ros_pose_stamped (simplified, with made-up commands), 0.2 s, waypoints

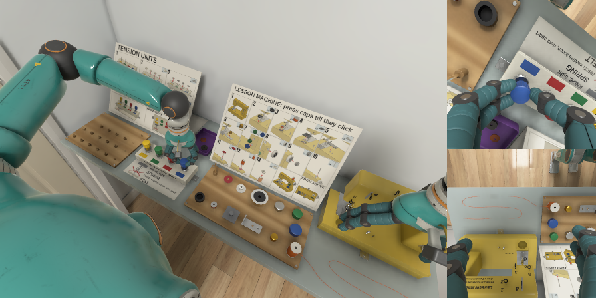R 355 -467 245, 0 0 -100, 0 100 0, 126, tips 0 -75 146, 12 74 147, -12 74 147. L 434 67 73, 0 0 -100, -46 89 0, 16, tips 0 18 145, 12 -15 146, -12 -16 146. Base. Camera 78 -225 656, 61 25 -75, 44 -90 6
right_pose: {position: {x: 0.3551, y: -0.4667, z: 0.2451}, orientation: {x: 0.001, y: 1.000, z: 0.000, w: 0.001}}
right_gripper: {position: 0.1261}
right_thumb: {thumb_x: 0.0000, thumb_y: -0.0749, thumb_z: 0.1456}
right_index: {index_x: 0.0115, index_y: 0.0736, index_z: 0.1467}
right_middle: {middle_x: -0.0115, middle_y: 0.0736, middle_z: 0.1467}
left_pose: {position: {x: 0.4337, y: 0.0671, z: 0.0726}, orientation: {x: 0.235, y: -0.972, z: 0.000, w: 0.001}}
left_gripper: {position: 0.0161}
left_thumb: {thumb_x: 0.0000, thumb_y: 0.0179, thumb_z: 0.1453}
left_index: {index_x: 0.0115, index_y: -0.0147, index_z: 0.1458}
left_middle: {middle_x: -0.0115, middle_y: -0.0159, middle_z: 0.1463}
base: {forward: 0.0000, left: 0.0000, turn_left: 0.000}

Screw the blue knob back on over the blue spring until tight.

right_pose: {position: {x: 0.3553, y: -0.4665, z: 0.2449}, orientation: {x: 0.001, y: 1.000, z: 0.000, w: 0.000}}
left_pose: {position: {x: 0.4337, y: 0.0671, z: 0.0726}, orientation: {x: 0.244, y: -0.970, z: -0.001, w: 0.003}}
left_gripper: {position: 0.0020}
left_thumb: {thumb_x: 0.0000, thumb_y: 0.0114, thumb_z: 0.1428}
left_index: {index_x: 0.0115, index_y: -0.0103, index_z: 0.1443}
left_middle: {middle_x: -0.0115, middle_y: -0.0099, middle_z: 0.1443}
base: {forward: 0.0003, left: -0.0004, turn_left: 0.000}
